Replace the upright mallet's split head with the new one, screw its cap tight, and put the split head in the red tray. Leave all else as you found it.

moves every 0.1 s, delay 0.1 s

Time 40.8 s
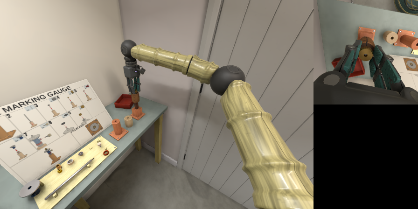C534 R462587409501600500434500424030e565548351

R499502500
hold
hold
R500501500500500501520
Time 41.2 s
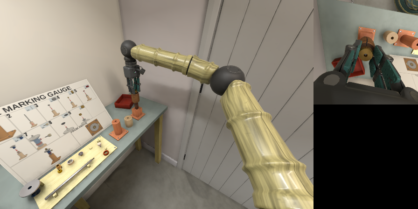C534 R462587409501600500434500425030e565548351

hold
R500501500
hold
R500500500500504500500
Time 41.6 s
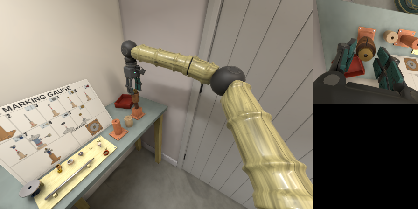C534 R462587409500600500434500425050e565548351

R500500500500511500500
R499499499500523500500
R499499499500537500500
R500500500500546500500e500485495
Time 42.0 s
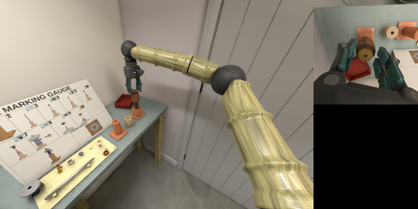C534 R462587409500600500417500444050e565547351

R500500500500550501500
R500499500500551501500
R500499500500551500500
R500499500500551500500
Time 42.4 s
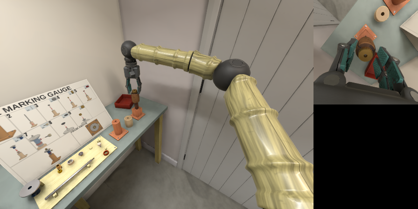C534 R462587409500600500401500517050e565542349

R500499499500551501500
R500499500500551501500
R500500500500551501500
R500500500500551500500
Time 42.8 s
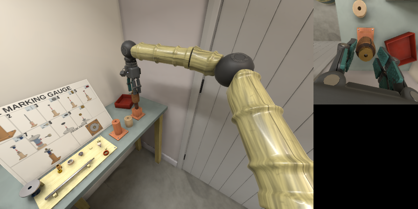C534 R462587409500600500442500582050e564536347

R500499499500551500500
R500499500500551501500
R500499500500551501500
R500500500500551500500
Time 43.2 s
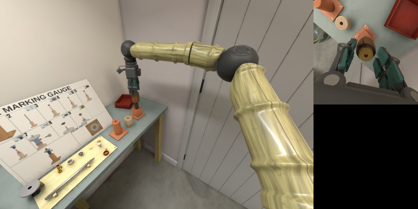C534 R462587409500600500517500599050e563531344

R500499500500552500500e494482491
R500499499500553501500
R500499499500553501500
R500500500500553500500
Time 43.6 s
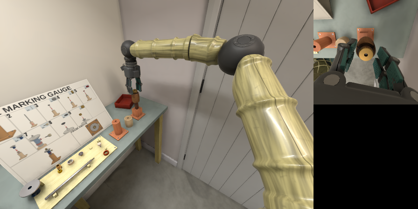C534 R462587409500600500582500557050e561523341

R499500500500554500500
R499499500500554501500
R501499500500551501500
R501499500500548500500
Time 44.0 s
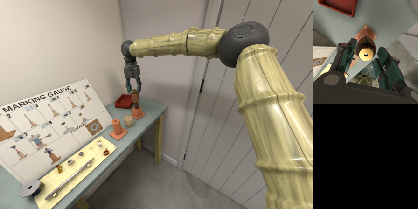C534 R462587410500600500598500479050e557516337

R499500499500537500500e489485490
R499499500500524500500
R501499500500512500500
R500500500
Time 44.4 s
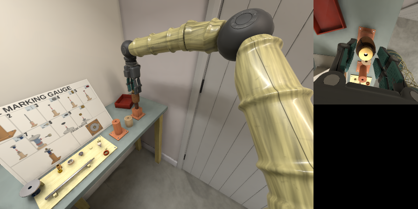C534 R462587410500600500576500435050e553511333

hold
hold
hold
hold
R501500501500500500460
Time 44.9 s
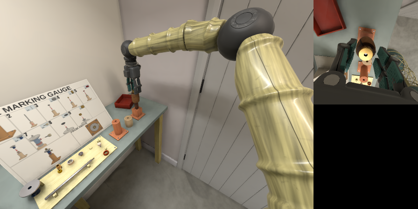C534 R462587409500600500575500434050e553510333

R501499501500500500460
R501499500500500500460
R500500500500499500466
R500500500500492500500
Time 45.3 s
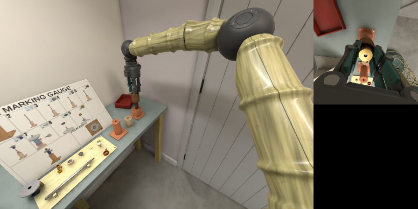C534 R462587410500600500575500434030e553510333

R500500500500483500500
R500499500500470500500
R500499500500457499500
R500499500500450499500
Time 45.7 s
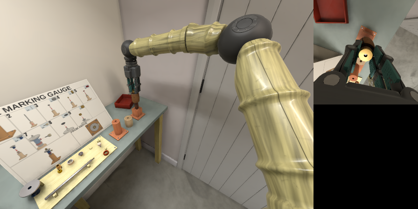C534 R462587410500600500594500465030e555513335

R501499500500448500500
R501499499500447500500
R500498499501447499500
R500498500501446499500
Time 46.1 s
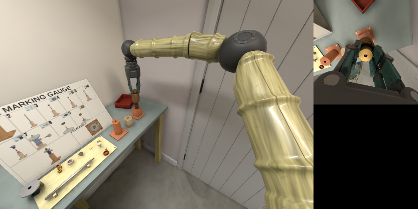C535 R462587410499600500590501543030e560521339

R500498500500446499500
R501498500501448499500
R501498500501449499500
R501498500501449499500
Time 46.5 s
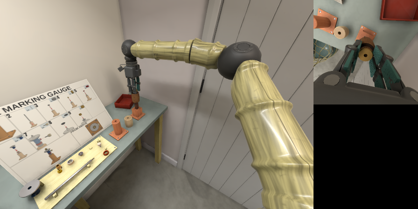C535 R462587409499600499532501595030e563528343

R500499500501449499500
R500499500502449499500
R500498500502449499500
R500498501501449499500
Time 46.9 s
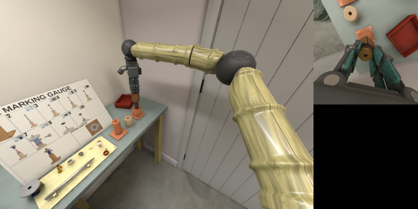C534 R462586409499600499456501590030e565534346

R500498501501449499500
R499498500502449499500
R500499499502449500500
R500499500501449500500
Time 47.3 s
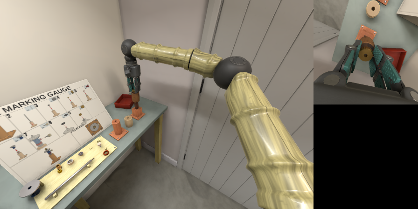C534 R462586410500600500405500532030e565539348

R500498500500449499500
R499498500501449499500
R500498499501450499500
R500498499501457500500
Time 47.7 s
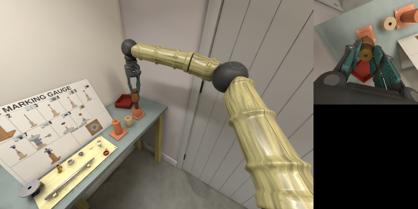C534 R462586410500600500410500457030e565544349

R500499500500470500500
R500499500500482499500
hold
hold
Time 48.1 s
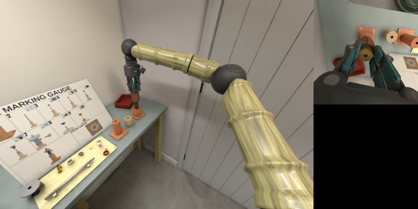C535 R462586410500600499434499425030e565547350

hold
R500500500
R500501500
R500501500
R500501500
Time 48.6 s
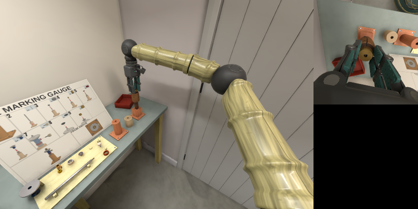C534 R462586410500600499434499425030e565547350

hold
hold
hold
R500499499501499500520
hold
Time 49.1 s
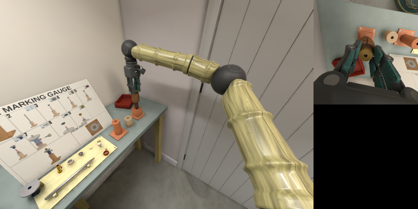C534 R462587410500600499434499425030e565547350

hold
hold
R500500500500504500500
R500500500500511500500
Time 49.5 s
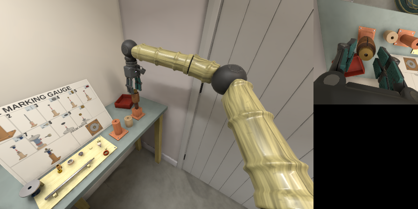C534 R462587410500600500435500424050e566547350

R500500500500523500500
R500500500500537500500
R500499500500545500500e498479493
R500499499499549501500e497473491
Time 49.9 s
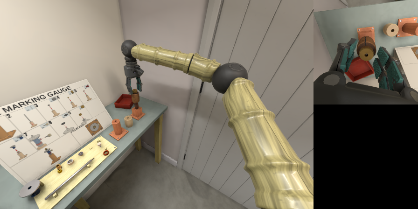C534 R462587410500600500413500451050e566545350

R500498499500550501500
R500500500500550500500
R500501500500551501500
R500500500500552501500
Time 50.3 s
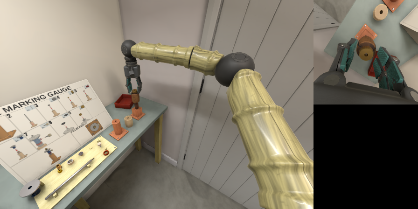C534 R462587410500600500403500525050e564536346

R500499499500552501500
R500499500500553500500
R500500500500552500500
R499500500500550501500e495484492
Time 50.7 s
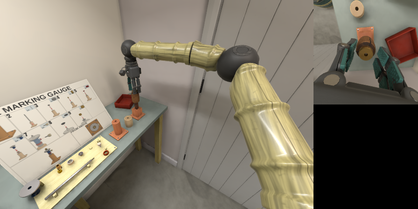C534 R462587410500600500459500591050e563528343

R500499500500544501500
R500499500500531500500
R500500500500518500500
R500500500500508500500
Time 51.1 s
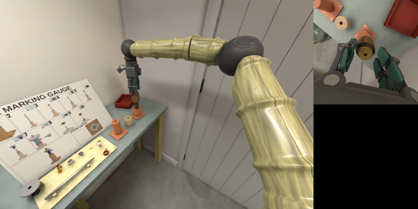C534 R462586410500600500512500599050e561524341

hold
hold
hold
R498501499500500500460
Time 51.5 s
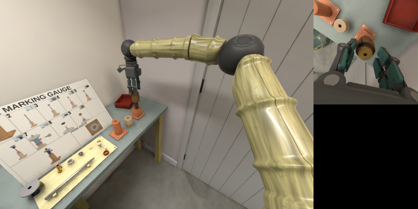C534 R462586410500600500519500598050e561523341

R498501499500500500460
R498500499500499500460
R500500500500498500490
R500500500500493500490
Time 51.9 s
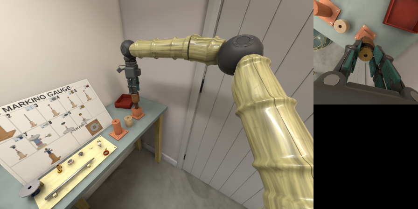C534 R462587410501600500518500598030e560523341

R500499500500484500490
R500499500500470500500
R500499500500458500500
R500498500500451500500
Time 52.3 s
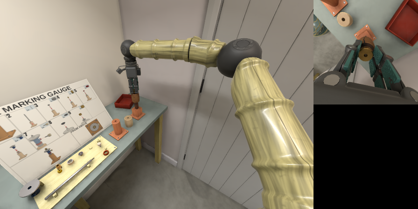C534 R462587410500600500484500599030e562526342

R500498500500449500500
R500498500500448499500
R500498500501447499500
R500498500501448500500
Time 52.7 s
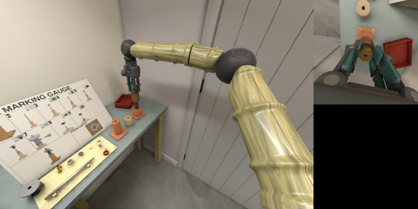C534 R462586410500600500419500559030e563533345

R500498500501449500500
R500498500501449499500
R499497500501450499500
R499499499500451499500
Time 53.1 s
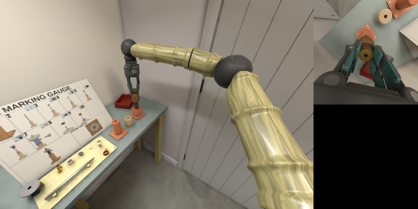C534 R462586410500600500401500484030e564538347

R500500499500452500500
R500500499500462500500
R500499500500476500500
R499499500500488500500
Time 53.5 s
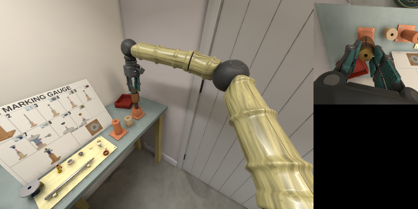C534 R462586409500600500429500429030e565542349

hold
R500500499500499500500
hold
R500499500
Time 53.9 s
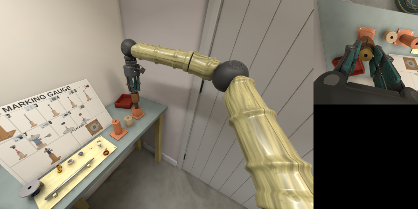C534 R462586409500600500435500424030e565543349

R499498500
R499496500
R500493500500502500500
R500490499500504500500
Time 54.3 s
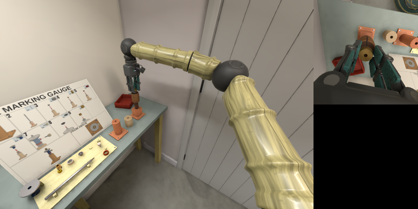C534 R462585410500600500434500425030e565543349

R501487500500507500500
R503486500500511500500
R508488501500514500500
R514491503500517500500
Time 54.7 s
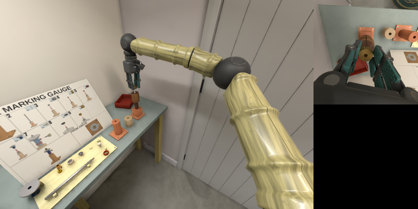C534 R463579410500600500425500434030e564540348

R520496505500518500500
R524500505500518500500
R528502506500518500500
R529502506500518500500
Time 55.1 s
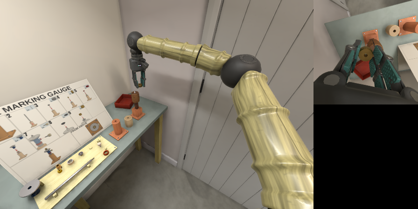C534 R472578412500600500410500457030e570538346

R528502506500518500500
R528502506500518500500
R526505505500518500500
R523508505500518500500
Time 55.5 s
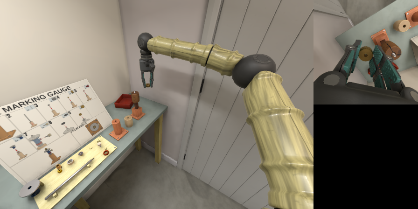C534 R485580415500600500401500484030e580537345

R517514504500518500500
R511520503500518500500
R505526501500518500500
R501530500500518500500
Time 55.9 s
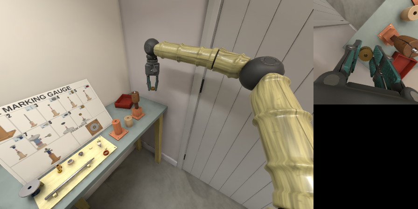C534 R491587416500600500401500512030e587539344

R500532500500518500500
R500532500500518500500
R500532500500518501500
R500532500500518501500
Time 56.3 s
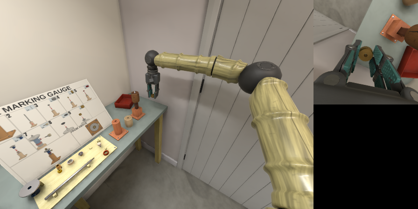C534 R492602416500600500408500539030e588543345

R500532500500518500500
R499532500500518500500
R499531499500518500500
R500532499500518500500
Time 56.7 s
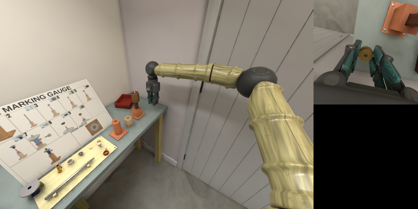C534 R492616416500600500422500563030e589548346

R500530500500517500500
R500528500500515500500
R500523500500511501500
R500519500500507501500
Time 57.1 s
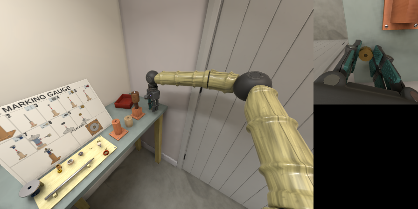C534 R492631416500600500441500581030e589553348

R500514500500504500500
R499510500
R499506499
R500503499
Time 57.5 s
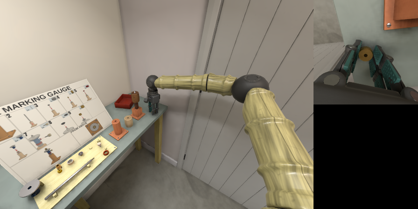C534 R491635416500600500444500583030e588555349

R501501500
hold
hold
R500501500500500500540
R500501500500500500540
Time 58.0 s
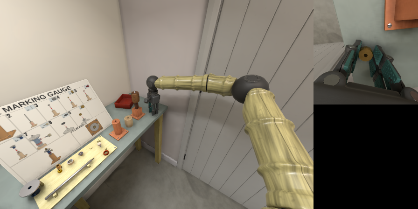C534 R492636416500600500444500583030e589556349

R500501500500500500540
R500500500500500500540
R500499500500500500520
hold
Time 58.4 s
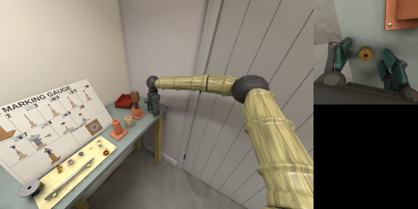C534 R492636416500600500444500583070e589556349

R499500500
hold
R500499499501501500500
R500496500501503500500
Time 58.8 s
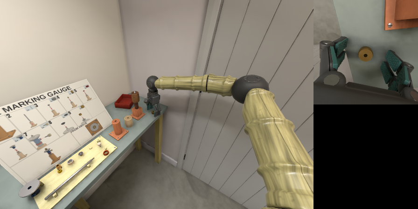C534 R491636416500600500444500583086e589556349

R500492500502505501500
R499487500503508501500
R500481500504512502500
R500477500505515503500
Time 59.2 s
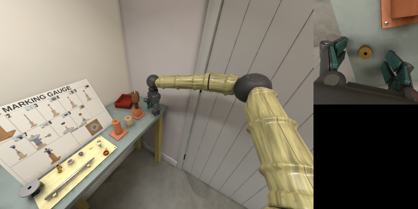C535 R491633416499600503451497587086e590553348

R500475500506516504500
R499474500506517504500
R499474500505517504500
R499474500505516505500
